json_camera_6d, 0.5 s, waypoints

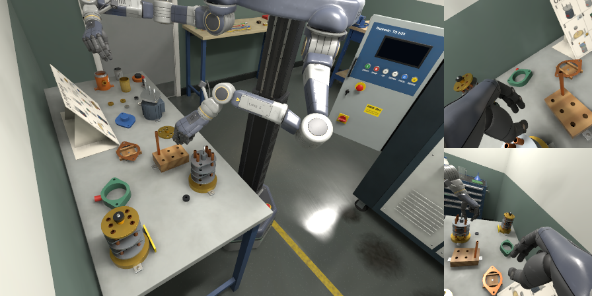R -455 -366 970, 29 84 45, 8 45 -89, 16, tips 14 31 125, 24 62 126, 6 62 125, -10 40 66, -21 39 59. L -137 -34 902, -19 60 78, 88 -26 41, 19, tips 15 -30 124, 24 -64 126, 7 -64 125, -10 -40 66, -21 -39 60. Base. Camera 1613, 8 -75 -66
{"right": {"position": [-0.455, -0.366, 0.970], "rotation": [0.954, -0.293, -0.057, 0.085, 0.449, -0.889], "gripper": 0.016, "thumb": [0.014, 0.031, 0.125], "index": [0.024, 0.062, 0.126], "middle": [0.006, 0.062, 0.125], "ring": [-0.010, 0.040, 0.066], "little": [-0.021, 0.039, 0.059]}, "left": {"position": [-0.137, -0.034, 0.902], "rotation": [-0.446, -0.755, 0.482, 0.876, -0.256, 0.409], "gripper": 0.019, "thumb": [0.015, -0.030, 0.124], "index": [0.024, -0.064, 0.126], "middle": [0.007, -0.064, 0.125], "ring": [-0.010, -0.040, 0.066], "little": [-0.021, -0.039, 0.060]}, "base": [0.000, 0.000, 0.000]}

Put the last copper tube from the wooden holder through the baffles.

{"right": {"position": [-0.455, -0.366, 0.970], "rotation": [0.954, -0.294, -0.058, 0.084, 0.449, -0.890], "gripper": 0.016, "thumb": [0.015, 0.031, 0.125], "index": [0.023, 0.063, 0.126], "middle": [0.006, 0.061, 0.125], "ring": [-0.010, 0.040, 0.066], "little": [-0.021, 0.039, 0.059]}, "left": {"position": [-0.257, -0.087, 0.948], "rotation": [-0.222, -0.823, 0.522, 0.964, -0.106, 0.243], "gripper": 0.019, "thumb": [0.015, -0.030, 0.124], "index": [0.024, -0.064, 0.125], "middle": [0.007, -0.064, 0.125], "ring": [-0.010, -0.040, 0.066], "little": [-0.021, -0.039, 0.059]}, "base": [0.000, 0.000, 0.000]}
